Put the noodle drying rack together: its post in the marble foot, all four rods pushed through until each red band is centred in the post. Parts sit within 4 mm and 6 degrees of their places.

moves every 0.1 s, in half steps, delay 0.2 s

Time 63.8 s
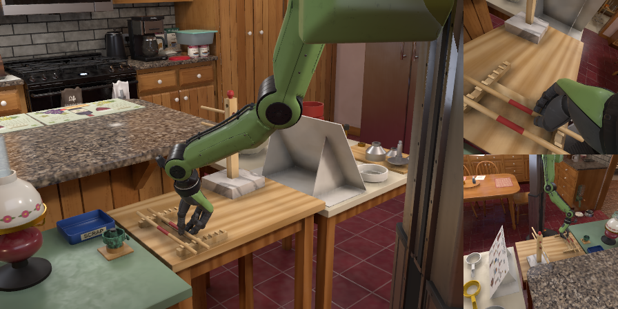C519 R466647522462592494572534560005t515537624i524557626m507557625r490538559e524555485

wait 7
R500482500501500498500
R500460500502498497500
R500444503503492492500
R501440506504488491500
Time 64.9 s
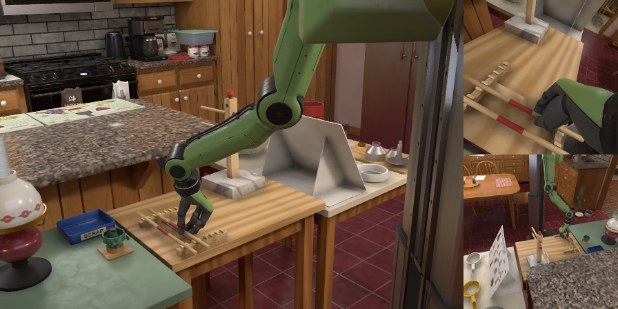C519 R466645522462592494572533561005t515537624i524557626m507557625r490538558e526556485

R501460506
R499486502
hold
hold
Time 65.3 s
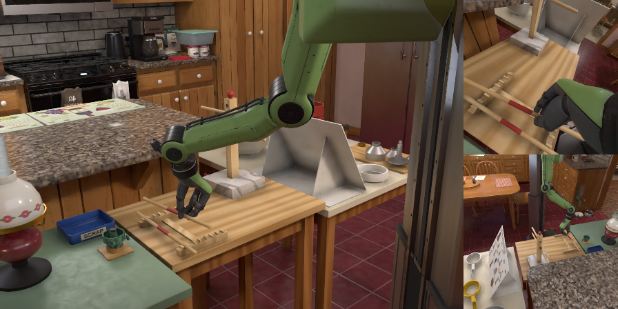C519 R466635523467594495570529565005t515537624i524557626m507557625r490538558e530555487

hold
hold
R498490506501486496500
R492476514500472490500
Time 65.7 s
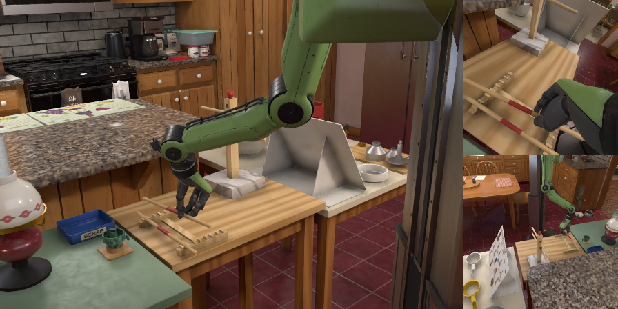C519 R466635523467594495570529565005t515537624i524557626m507557625r490538558e530555487

R488462523501456486500
R482452527502444481500
R483446530502434477500
R480442530502428474500
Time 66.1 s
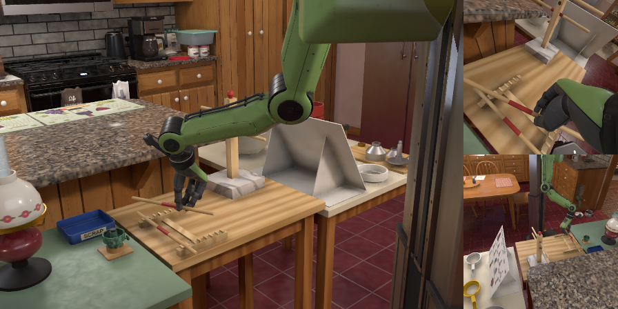C519 R464628527479597487550522583005t515537624i524557626m507557625r490538558e530554491

R480444530502426471500
R480446527502426471500
R481450526502426471500
R482452524503426470500
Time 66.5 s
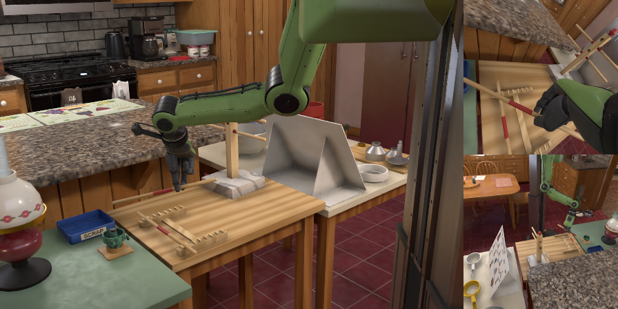C519 R461617533507598484505515599005t515537624i524557626m507557625r490538558e528550497

R483456522503426470500
R484460521504426468500
R484466518504426468500
R484468518505426466500
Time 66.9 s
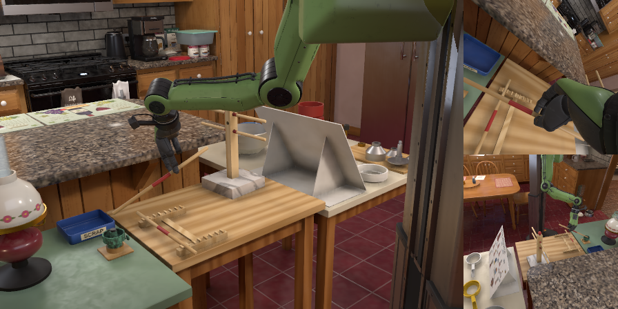C519 R459607538534594498457518588005t515537624i524557626m507557625r490538558e525548500

R486472519505426466500
R487476520508426466500
R488480519508428466500
R490484517509428464500
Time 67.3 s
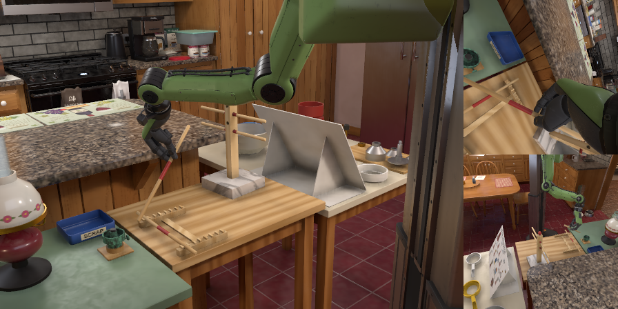C519 R456600544551581529420532551005t515537624i524557626m507557625r490538558e522546501

R491488516510428463500
R491492516510428463500
R492496517512428461500
R494498518512428461500
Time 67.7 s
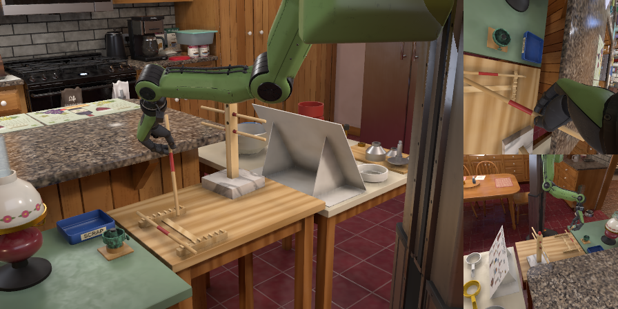C519 R454597549549566557415550515005t515537624i524557626m507557625r490538558e521546501

R494500518513430462500
R496502519514430461500
R498504519516430459500
R498504519517430460500
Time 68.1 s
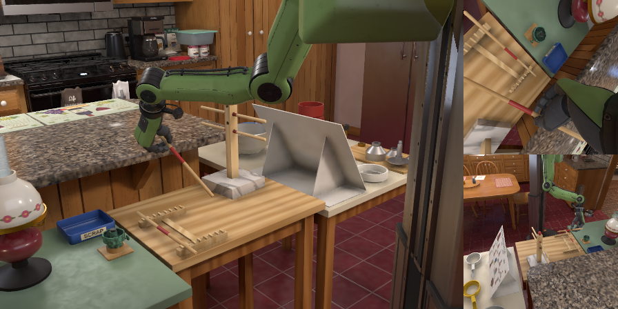C519 R452597554528549583434572480005t515537624i524557626m507557625r490538558e521546501

R499504522519430462500
R500506523520432460500
R502506524522432461500
R505504524524434461500
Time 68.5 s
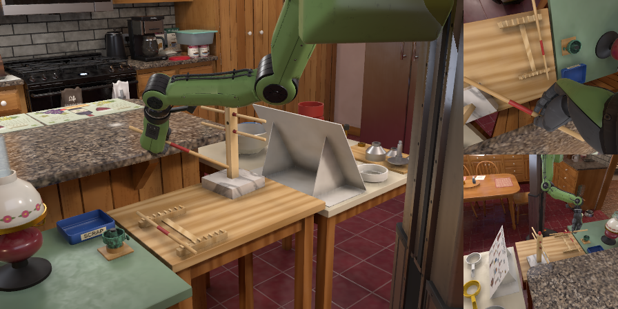C519 R451597559495533594472590467005t515537624i524557626m507557625r490538558e525547502

R510502527525438464500
R516502532524444468500
R524502535520462480500
R532502537515480494500
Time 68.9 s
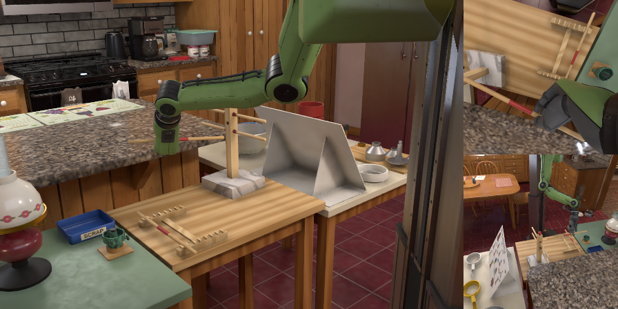C519 R451598564460523589510597479005t515537624i524557626m507557625r490538558e531546504

R532500531510492500500
R528500523506498502500
R518500516
R513500512503500502500
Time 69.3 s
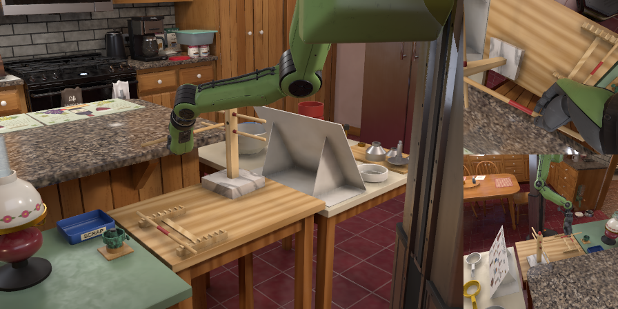C519 R457598571452518586514598488005t515537624i524557626m507557625r490538558e538544508

R508500506502500501500
hold
hold
R499500504
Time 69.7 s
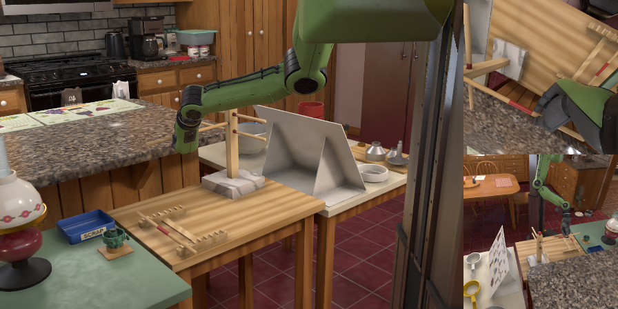C519 R459598572452516586513599489005t515537624i524557626m507557625r490538558e540543509

R500502507500498503500
R503502510
R508502509502500501500
R510500507502500501500
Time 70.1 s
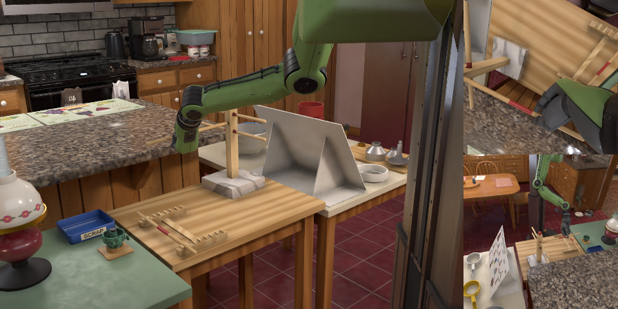C519 R459598574451515586512599489005t515537624i524557626m507557625r490538558e540543509

R510500507
R506500505
hold
hold
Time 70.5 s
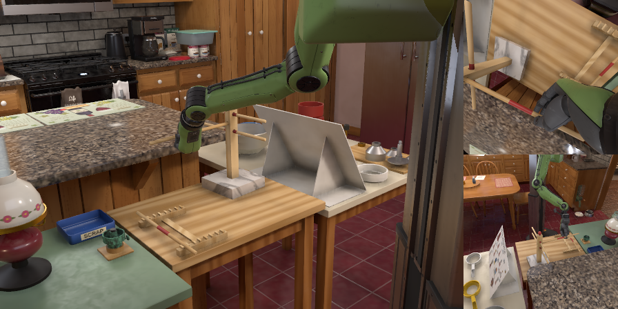C519 R461598575451514586511599490005t515537624i524557626m507557625r490538558e541542510

hold
hold
hold
R500498500
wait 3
R513498512502500504500
R528498526504500505500
R541498538504500508500
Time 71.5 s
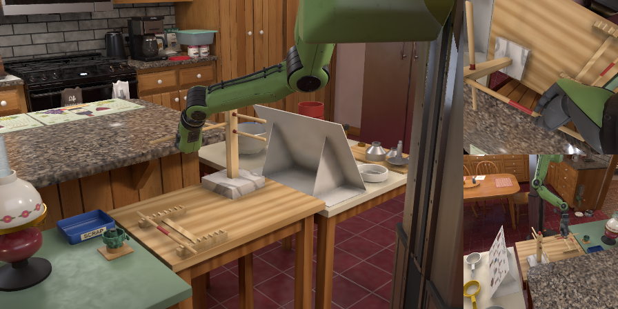C519 R461598575451514586511599490005t515537624i524557626m507557625r490538558e542542511

R551498546504500508500
R555498549504500508500
R554498551502500507500
R554500551502500507500
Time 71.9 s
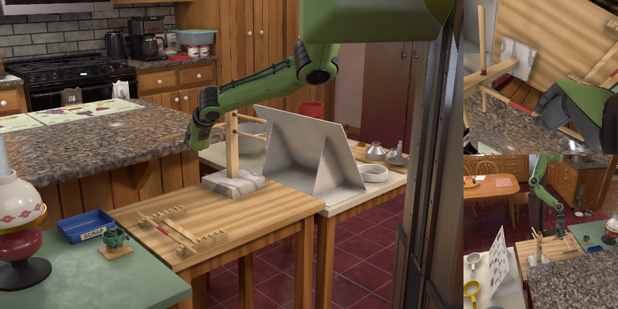C519 R470598584451509587506600493005t515537624i524557626m507557625r490538558e549536516

R554502551
R555502549502500501500
R551502549502500501500
R543502540
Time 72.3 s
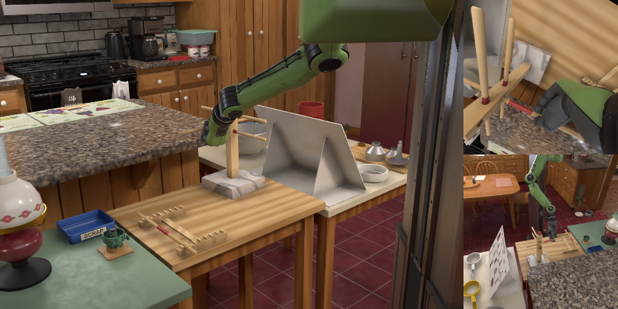C519 R482598595450505587501600495005t515537624i524557626m507557625r490538558e554531520

R531500528
R516500515500500500500
hold
hold
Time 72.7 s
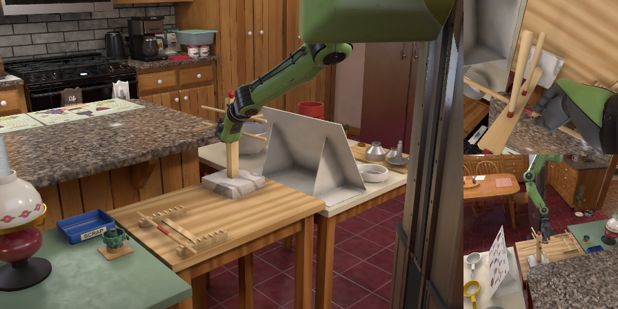C519 R490598602450504587501600496005t515537624i524557626m507557625r490538558e555529521

hold
Rt500506498i499497499m500497499
Rt500499500i500499500m500499500
Rt500499500i500502500m500502500
Rt500498500i500503500m500503500
Rt500497500i500504500m500504500
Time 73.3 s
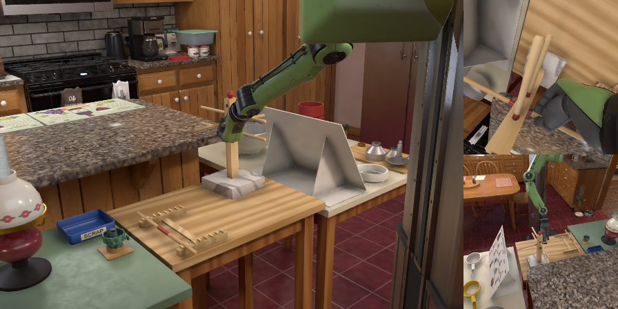C519 R490598602450504587501600496008t515535625i524558626m507558626r490538558e555529521

Rt500495500i500505500m500505500r500500502
Rm500503500r500501504
Rt500498500r500502506
Rm499500500
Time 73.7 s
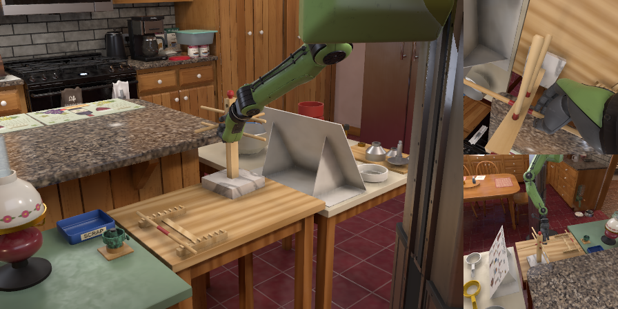C519 R490598602450504587501600496018t515531624i524563626m507563625r490538560e555529521

Rr500501503
Ri500499500
hold
R507498490498500499500
R519496472495500496500
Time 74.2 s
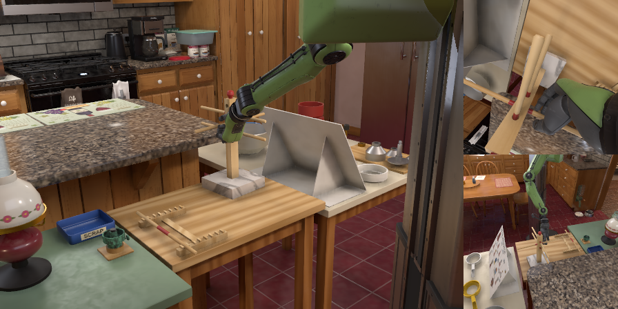C519 R490598602450504587501600496018t515530624i524564626m506563625r490540565e555529521

R523498450490506500500
R522502434484520508500
R512504431480536520500
R498508436479552532500
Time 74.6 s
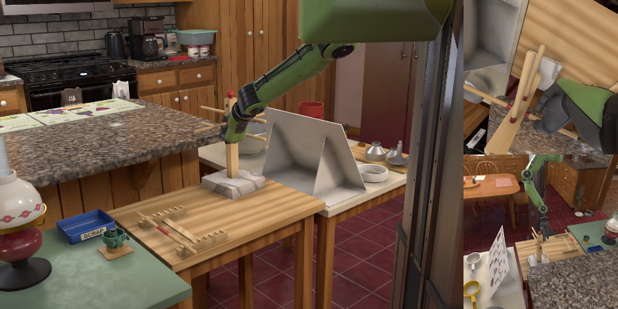C519 R494598593456509589499599489018t515530624i524563626m506563625r490540565e562524523

R489510442478562539500
R483508447478566543500
R482508451479566544500
R479508454481566546500
